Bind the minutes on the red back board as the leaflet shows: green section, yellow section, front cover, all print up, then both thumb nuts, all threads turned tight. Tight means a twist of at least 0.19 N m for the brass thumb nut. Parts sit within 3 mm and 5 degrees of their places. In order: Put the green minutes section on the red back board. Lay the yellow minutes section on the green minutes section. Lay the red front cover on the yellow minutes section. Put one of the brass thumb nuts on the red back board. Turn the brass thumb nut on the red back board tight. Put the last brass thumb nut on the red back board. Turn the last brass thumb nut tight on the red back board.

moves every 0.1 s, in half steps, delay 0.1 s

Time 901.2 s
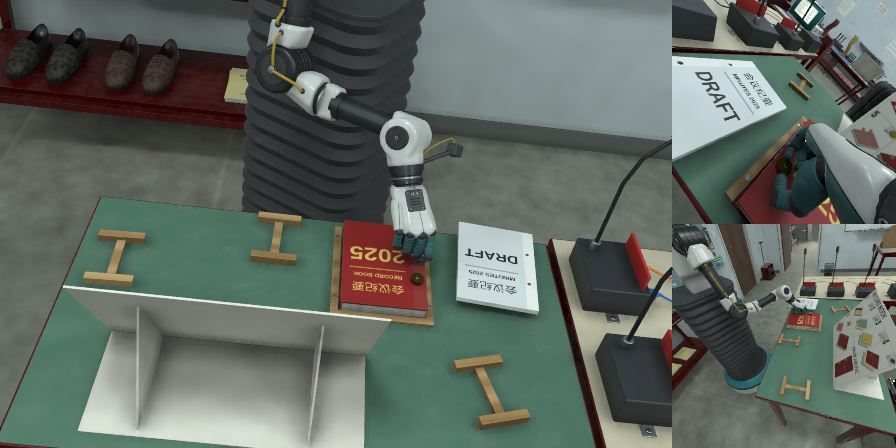C542 R563748505501600500529500404011t518528607i518564608m506543574r490540566l479539560e496700583

Rt499501498i500497498m500500498r500500499l500500499
Rt500503498i501494498m500500497r500500497l500500497
Rt500504498m500500497
R500502503500508500500t500507498i501493498m500500497r500500497l501500497
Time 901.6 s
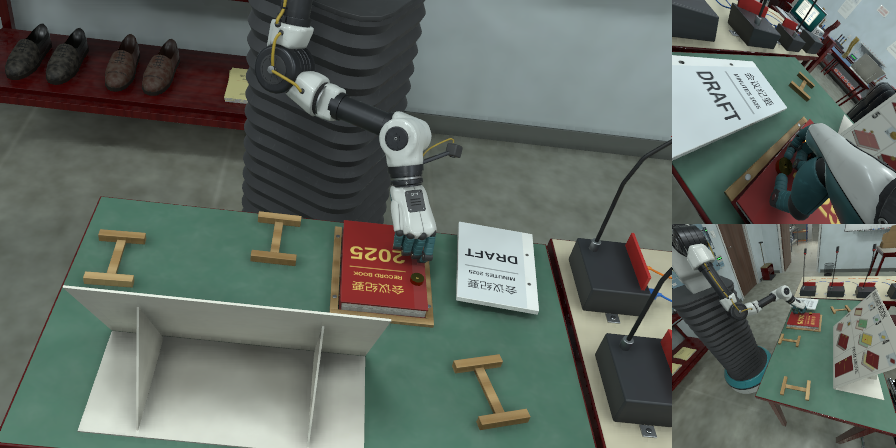C542 R563748505500600500529500404010t517528606i518564607m506543572r490540564l479539558e497700583

R500502503500538500500t501514494i503486493m500500497r500500497
R500502503501568502500t502521489i504479487m500500497l501501498
R501502504501584502500t503521489m500500497r500500497l500500498
R501502504500582500500t505523488i503477486m500500497l500500498
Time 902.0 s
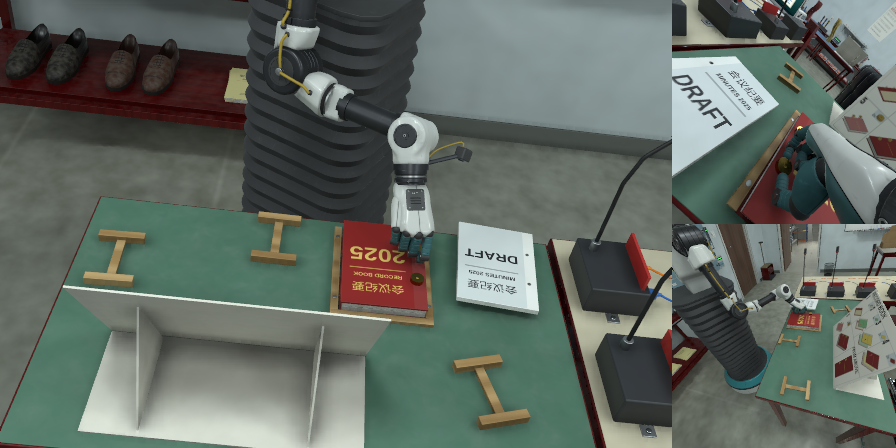C542 R563748505501600500498500400009t515529606i520564607m506543568r490540561l479540555e507702586

R501502504498552501500m500500497r500501497l500500498
Rt507523487m500500497l500501498
R500504503501506502500r500501498
hold
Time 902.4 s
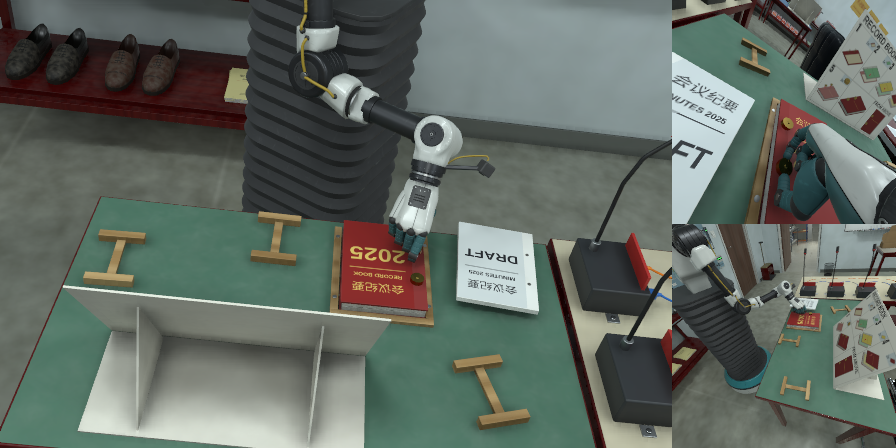C542 R564748505500600500468500405009t513530607i519564608m507543565r490541558l479540552e514702586

Rt508522489i504477486m500501499r500501499l500501499
Rt504511495i502488494
Rt500499500i501500500m500500501r500500501l500500501
Rt500497500i500502500m500499501r500499501l500499501
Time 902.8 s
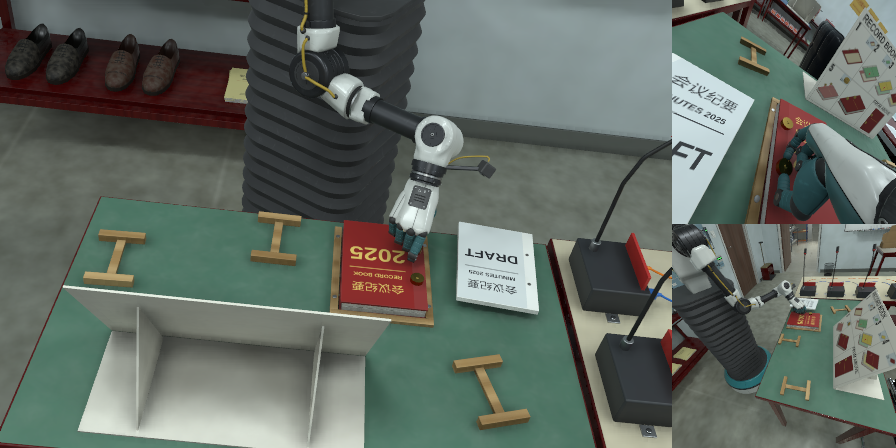C542 R563748505500600500467500406010t514529607i519564608m507544563r490542557l478541551e514702586

R500504503t499495501i499505500
R500502503500500500500t499496500
hold
Rt499498500i499503501
